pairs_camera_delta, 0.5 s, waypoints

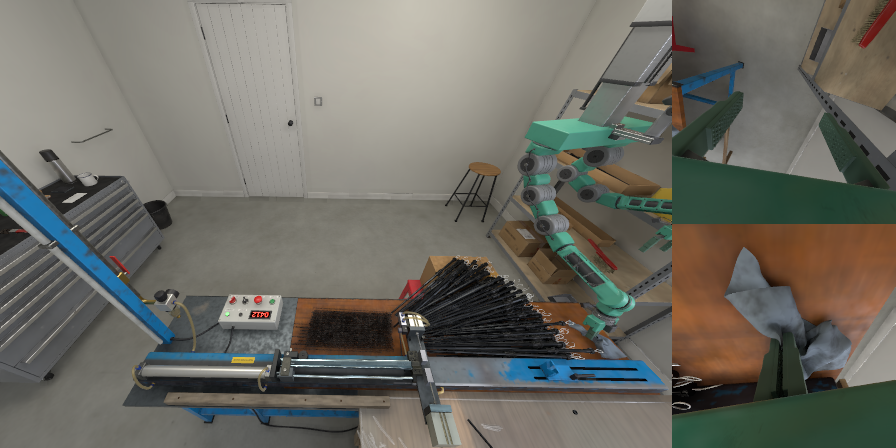R 1173 530 1038, 4 90 44, 98 -13 17, 2. L 1613 127 1136, -1 77 64, 100 -2 4, 104. Base. Camera 1782, 1 -77 -64

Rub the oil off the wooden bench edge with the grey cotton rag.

R: position x=+0 y=-3 z=-2 grip=+34 | L: position x=+0 y=+0 z=+0 | base forward=+0 left=+0 turn_left=+0.0
